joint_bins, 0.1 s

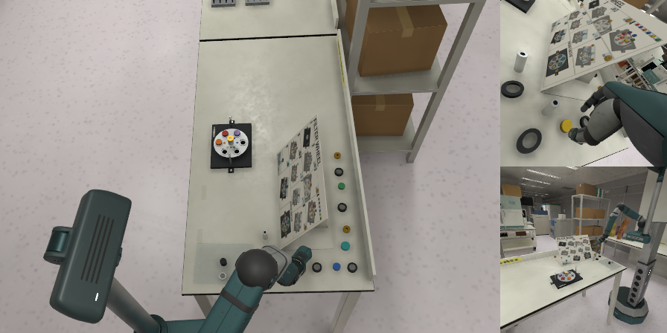R joints -52 55 111 -22 0, 381 435 963, 1 0 -100, 61 79 1, 25, tips 15 19 124, 15 74 125, 6 44 74. Torso joints 854. Base. Camera 274 -133 2565, -3 52 -85, 100 -4 -6

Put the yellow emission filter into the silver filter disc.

128 132 126 126 128 66 128 128 128 128 128 128 128 128 128 128 128 128 128
